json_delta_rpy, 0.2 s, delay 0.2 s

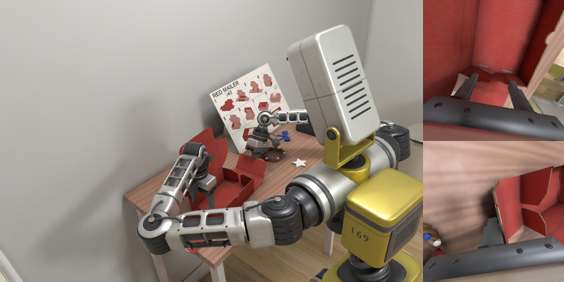R 499 -63 22, -10 48 -87, -24 84 49, 0. L 412 230 77, 1 1 -100, -96 -28 -1, 66. Base. Camera -343 607 843, 73 -43 -53, -57 -81 -12

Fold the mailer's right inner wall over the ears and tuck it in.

{"right": {"position": {"x": -1.5, "y": 3.3, "z": 6.1}, "rotation": {"roll": 0.2, "pitch": -0.2, "yaw": -0.2}}, "left": {"position": {"x": 0.0, "y": 0.0, "z": -1.5}}}
